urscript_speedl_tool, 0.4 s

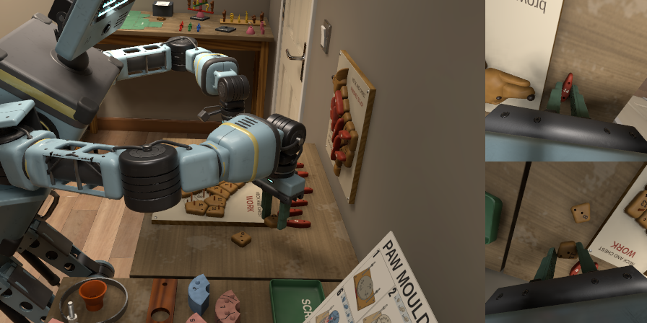R 106 629 914, 0 100 0, -67 -1 74, 38. L 1 678 1303, 0 100 0, -10 0 99, 17. Camera 695, 3 47 88, 100 -6 0

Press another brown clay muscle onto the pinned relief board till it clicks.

speedl(in_tool([0.047, 0.169, -0.016, 0.00, 0.00, 1.21]), a=5) # right
rq_move(189) # right
speedl(in_tool([0.000, 0.000, 0.000, 0.00, 0.00, 0.00]), a=5) # left
rq_move(255) # left
